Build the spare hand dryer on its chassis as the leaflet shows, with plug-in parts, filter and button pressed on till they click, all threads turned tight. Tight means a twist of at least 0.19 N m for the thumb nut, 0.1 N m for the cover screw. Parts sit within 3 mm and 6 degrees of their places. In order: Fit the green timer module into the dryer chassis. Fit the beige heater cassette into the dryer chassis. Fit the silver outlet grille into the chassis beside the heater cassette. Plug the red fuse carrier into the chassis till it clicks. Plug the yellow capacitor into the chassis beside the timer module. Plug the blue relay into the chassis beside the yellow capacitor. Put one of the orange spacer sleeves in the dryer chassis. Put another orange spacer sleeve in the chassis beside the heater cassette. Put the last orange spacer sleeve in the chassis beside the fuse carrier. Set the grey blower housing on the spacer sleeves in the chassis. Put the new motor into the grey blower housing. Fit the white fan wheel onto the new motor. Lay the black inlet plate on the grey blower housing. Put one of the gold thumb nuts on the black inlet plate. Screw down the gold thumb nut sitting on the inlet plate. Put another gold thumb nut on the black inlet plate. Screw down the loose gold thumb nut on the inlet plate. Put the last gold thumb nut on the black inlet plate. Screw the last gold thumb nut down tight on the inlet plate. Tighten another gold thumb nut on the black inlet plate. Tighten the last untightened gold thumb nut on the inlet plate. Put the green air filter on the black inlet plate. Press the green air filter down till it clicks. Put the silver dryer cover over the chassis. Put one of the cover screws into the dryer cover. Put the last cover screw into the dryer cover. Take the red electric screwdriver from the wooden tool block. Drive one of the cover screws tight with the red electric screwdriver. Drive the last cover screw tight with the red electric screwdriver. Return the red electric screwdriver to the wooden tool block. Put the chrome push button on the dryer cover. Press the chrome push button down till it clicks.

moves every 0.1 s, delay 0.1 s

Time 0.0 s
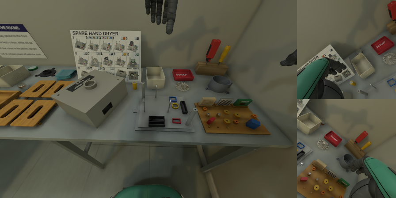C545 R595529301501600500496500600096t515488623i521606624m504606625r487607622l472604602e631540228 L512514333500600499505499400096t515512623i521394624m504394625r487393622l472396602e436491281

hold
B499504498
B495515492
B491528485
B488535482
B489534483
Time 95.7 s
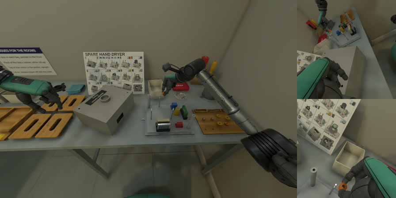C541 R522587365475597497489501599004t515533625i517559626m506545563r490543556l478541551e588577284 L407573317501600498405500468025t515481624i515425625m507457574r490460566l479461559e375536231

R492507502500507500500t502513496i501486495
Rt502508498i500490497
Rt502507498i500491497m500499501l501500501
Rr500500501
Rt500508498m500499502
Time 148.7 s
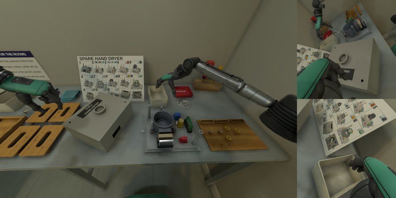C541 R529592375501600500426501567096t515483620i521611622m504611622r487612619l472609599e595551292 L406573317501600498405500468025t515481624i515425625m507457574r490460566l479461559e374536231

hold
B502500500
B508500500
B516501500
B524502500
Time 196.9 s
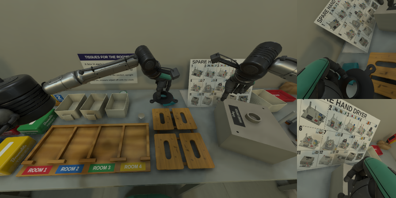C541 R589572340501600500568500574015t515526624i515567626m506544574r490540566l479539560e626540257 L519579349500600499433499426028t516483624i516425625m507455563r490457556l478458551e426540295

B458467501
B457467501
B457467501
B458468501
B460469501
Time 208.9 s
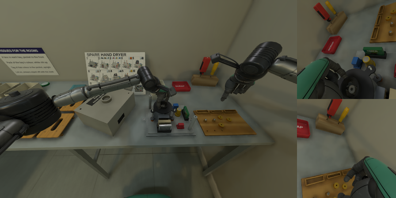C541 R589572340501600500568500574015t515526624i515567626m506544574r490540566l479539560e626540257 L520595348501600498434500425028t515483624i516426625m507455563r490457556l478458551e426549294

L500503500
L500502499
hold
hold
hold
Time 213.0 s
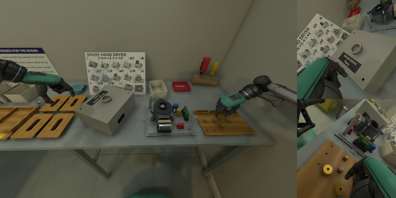C541 R607611344501600500400501496023t515520624i515573626m506544574r490540566l479539560e619550269 L407574333500600499434499425039t515491624i515416626m507457574r490460566l478461560e375537236

R500507500i500494500 L500499499
R500502500t500503500i500494500
Rt500503500i500494500
Rt500504500i500494499 L500500500
Ri500493499
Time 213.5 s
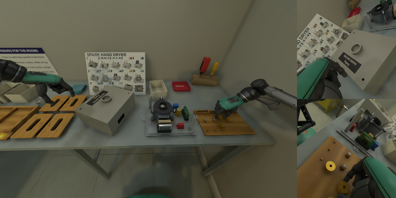C541 R607614345501600501400501496014t515525624i515565626m506544574r490540566l479539560e618552269 L407574333500600499434499425039t515491624i515416626m507457574r490460566l478461560e375537236

Rt500504500i500496500
Rt501504499i501495499
Rt501510497i502489496m500500497r500500498l500501498
Rt502515495i503484494r500500497l501500497
R500500500500500501500t501515496i502486495m500500497r500500497l501501497
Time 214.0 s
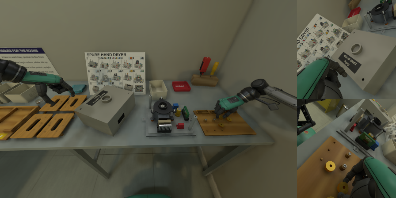C541 R607614345501600501400501496011t515527624i516561625m506544573r490540565l479539558e618552269 L407574333500600499434499425039t515491624i515416626m507457574r490460566l478461560e375537236

Rt501516496i502486495m500500497r500500497l501501497
Rm500500497r500500497
Rm500500497r500500497l500500498
Rm500500497r500500497l500500498
R499498500
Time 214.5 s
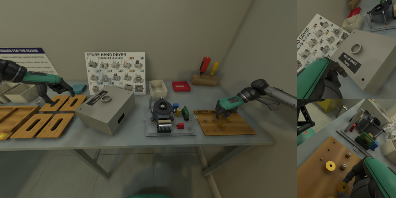C541 R607614345500600501400500496010t515527624i516561625m506544569r490540561l479540555e618552270 L407574333500600499434499425039t515491624i515416626m507457574r490460566l478461560e375537236

R495490501m500500497r500501497l500501498
R489480503
R476473506m500500497l500501498
R462471508r499501499
R452473511e497492507
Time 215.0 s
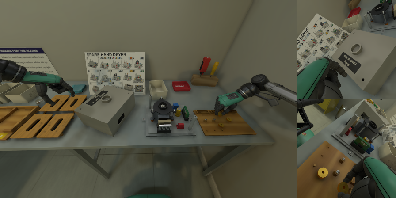C541 R602607346500600501400500496010t515527624i516561625m506544565r491541557l479541552e618550269 L407574333500600499434499425039t515491624i515416626m507457574r490460566l478461560e375537236

R449477512
R447480512m500501499r500502499
R446483512
R446484513
R446485513
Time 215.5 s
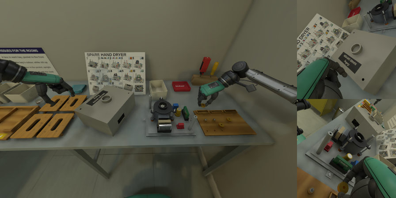C541 R575596352500600501400500496011t515527624i516561625m506545563r490543556l478541551e615548275 L407574333500600499434499425039t515491624i515416626m507457574r490460566l478461560e375537236

R445487512e480497522
R445488513e477495523
R445490513e473497524
R445492512e471499523
R446493512e469498522
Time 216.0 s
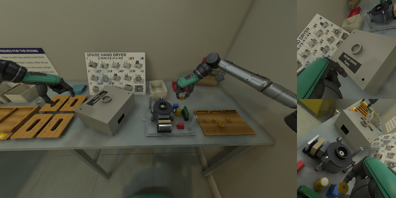C541 R545589359500600501400500496011t515527624i516561625m506545563r490543556l478541551e602547288 L407574333500600499434499425039t515491624i515416626m507457574r490460566l478461560e375537236

R449495512e467497521
R460498510
R474502506
R488503502
R496501500
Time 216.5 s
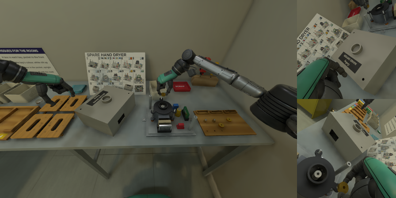C541 R522588364501600501400501496011t515528624i515561625m506545563r490543556l478541551e587546297 L407574333500600499434499425039t515491624i515416626m507457574r490460566l478461560e375537236

R500500500
hold
hold
hold
R501500500
R501501500499500500500
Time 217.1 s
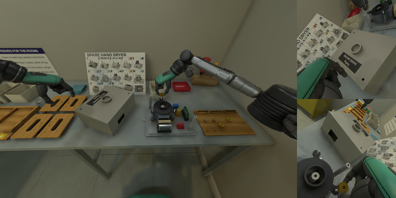C541 R521588365500600501400500496011t515528624i515561625m506545563r490543556l478541551e586547297 L407574333500600499434499425039t515491624i515416626m507457574r490460566l478461560e375537236

R501503500
R500504500
R500504500
R500504499
R500505499
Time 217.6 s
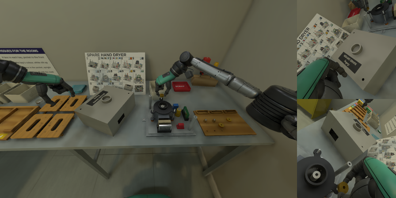C541 R521590365500600500400500496011t515528624i515561625m506545563r490543556l478541551e586548297 L407574333500600499434499425039t515491624i515416626m507457574r490460566l478461560e375537236

R500505500
R500504500
R500504500
R500504500
hold
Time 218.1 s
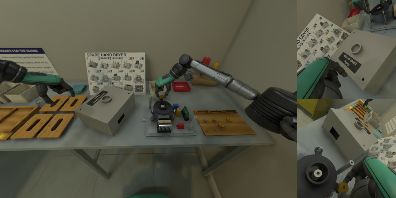C541 R521593365500600500400500496010t515528624i515561625m506545563r490543556l478541551e586549297 L407574333500600499434499425039t515491624i515416626m507457574r490460566l478461560e375537236

hold
Rt500512497i502489497
Rt500504499i501496499
Rt500499500i500501500
R500500499
Rt500498500i500501500
R500500501t500498500i500502500
R501500505t500497500i499503500
R501500509501500500500t500499500
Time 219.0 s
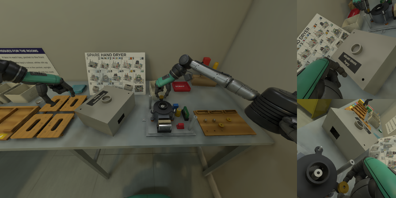C541 R521593366500600500400500496016t515524624i515565625m506545563r490543556l478541551e585549297 L407574333500600499434499425039t515491624i515416626m507457574r490460566l478461560e375537236

R501500512501500499500i500503500m500499503r500498502l500499501
R500501512t500501500m500499504r500499504l500499503
R500500507i500502500m500499508r500497505l501497504
Rr500499506l501499505
R501499500m500500502
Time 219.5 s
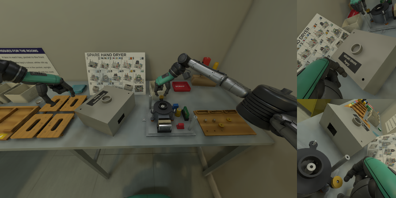C541 R521594370501600501400501496016t515525624i515568625m507544569r490540560l479539554e581548299 L407574333500600499434499425039t515491624i515416626m507457574r490460566l478461560e375537236

Rm500500502r500500504l500500502
R499500499m500500502l500500502
R489500494r500500502
R482499487m500500502l500500502
R490499474m500500502r500500501e522501492
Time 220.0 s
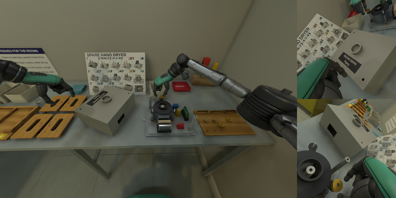C541 R518594367501600501400501496019t513522624i515569625m507544572r490540565l479539559e581549299 L407574333500600499434499425039t515491624i515416626m507457574r490460566l478461560e375537236

R505499465t502503500
R518499471t509507500
R526498490t508510500
R524500516t502502500
R513501535t499500500
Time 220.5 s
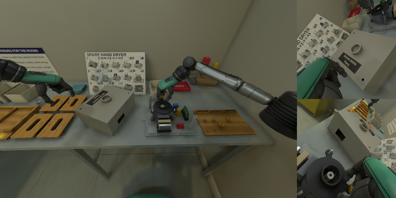C541 R526593359501600502400501496015t516526624i515569625m507543574r490540566l478539559e594549294 L407574333500600499434500425039t515491624i515416626m507457574r490460566l478461560e375537236

R494501537
R484501536t499499500i498493499
R475502509i499490498
R475499484i500498500e506499498
R489498465
